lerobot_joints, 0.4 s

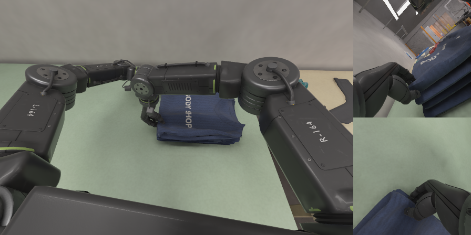R joints 91 -8 -103 77 94 -76 -9, 415 123 881, 5 -57 -82, -6 82 -57, 18, tips 12 25 105, 18 55 107, 3 57 106, -11 58 104, -26 60 94. L joints 84 33 -119 50 12 63 67, 616 144 882, 8 -57 -81, -12 81 -58, 19, tips 13 -25 104, 18 -56 107, 3 -58 106, -12 -58 105, -26 -59 94. Torso joints 684. Base. Head 9 54. Camera 127 13 1343, 57 9 -81, 15 -99 0
{"right_j1.pos": 91.1, "right_j2.pos": -8.4, "right_j3.pos": -102.7, "right_j4.pos": 77.4, "right_j5.pos": 93.9, "right_j6.pos": -75.7, "right_j7.pos": -9.1, "right_grip.pos": 23, "right_thumb_x.pos": 12.3, "right_thumb_y.pos": 25.2, "right_thumb_z.pos": 104.8, "right_index_x.pos": 17.6, "right_index_y.pos": 55.2, "right_index_z.pos": 106.5, "right_middle_x.pos": 3.4, "right_middle_y.pos": 57.1, "right_middle_z.pos": 105.8, "right_ring_x.pos": -11.4, "right_ring_y.pos": 58.0, "right_ring_z.pos": 103.5, "right_little_x.pos": -25.9, "right_little_y.pos": 60.2, "right_little_z.pos": 94.3, "left_j1.pos": 83.8, "left_j2.pos": 33.3, "left_j3.pos": -119.2, "left_j4.pos": 49.9, "left_j5.pos": 11.7, "left_j6.pos": 62.9, "left_j7.pos": 67.3, "left_grip.pos": 24, "left_thumb_x.pos": 12.6, "left_thumb_y.pos": -24.8, "left_thumb_z.pos": 104.1, "left_index_x.pos": 18.1, "left_index_y.pos": -56.3, "left_index_z.pos": 106.6, "left_middle_x.pos": 2.9, "left_middle_y.pos": -57.5, "left_middle_z.pos": 106.1, "left_ring_x.pos": -11.8, "left_ring_y.pos": -58.3, "left_ring_z.pos": 104.5, "left_little_x.pos": -26.4, "left_little_y.pos": -58.5, "left_little_z.pos": 94.2, "t1.pos": 683.5, "forward.pos": 0.0, "left.pos": 0.0, "turn_left.pos": 0.0, "pan.pos": 8.6, "tilt.pos": 54.3}

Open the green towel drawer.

{"right_j1.pos": 91.4, "right_j2.pos": -10.2, "right_j3.pos": -102.0, "right_j4.pos": 75.4, "right_j5.pos": 94.4, "right_j6.pos": -76.5, "right_j7.pos": -9.3, "right_grip.pos": 62, "right_thumb_x.pos": 12.6, "right_thumb_y.pos": 7.3, "right_thumb_z.pos": 104.4, "right_index_x.pos": 17.7, "right_index_y.pos": 70.5, "right_index_z.pos": 105.7, "right_middle_x.pos": 3.4, "right_middle_y.pos": 71.2, "right_middle_z.pos": 105.1, "right_ring_x.pos": -10.4, "right_ring_y.pos": 71.1, "right_ring_z.pos": 102.3, "right_little_x.pos": -22.9, "right_little_y.pos": 72.4, "right_little_z.pos": 91.8, "left_j1.pos": 84.7, "left_j2.pos": 34.5, "left_j3.pos": -119.3, "left_j4.pos": 50.7, "left_j5.pos": 11.3, "left_j6.pos": 63.4, "left_j7.pos": 67.6, "left_grip.pos": 63, "left_thumb_x.pos": 12.5, "left_thumb_y.pos": -7.2, "left_thumb_z.pos": 104.3, "left_index_x.pos": 17.5, "left_index_y.pos": -71.5, "left_index_z.pos": 105.2, "left_middle_x.pos": 3.6, "left_middle_y.pos": -71.4, "left_middle_z.pos": 105.4, "left_ring_x.pos": -10.8, "left_ring_y.pos": -71.0, "left_ring_z.pos": 102.0, "left_little_x.pos": -24.2, "left_little_y.pos": -72.5, "left_little_z.pos": 91.8, "t1.pos": 683.6, "forward.pos": 0.0, "left.pos": -0.1, "turn_left.pos": 0.0, "pan.pos": 8.6, "tilt.pos": 54.3}
